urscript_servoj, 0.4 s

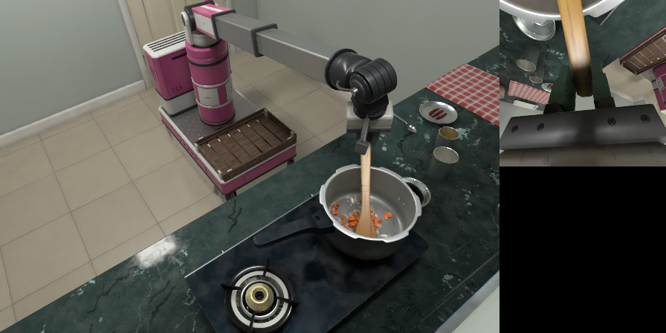R joints 11 106 392 399 12 -111 37, 1186 -203 1112, -5 20 -98, -70 -71 -11, 23. Camera 1564 -762 1709, -58 35 -74, 57 82 -6
servoj([0.1891, 1.8539, 0.392, 0.399, 0.2058, -1.9353, 0.6459])
rq_move(192)

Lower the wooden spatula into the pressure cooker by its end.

servoj([0.1913, 1.8533, 0.393, 0.400, 0.2124, -1.9417, 0.6469])
rq_move(255)
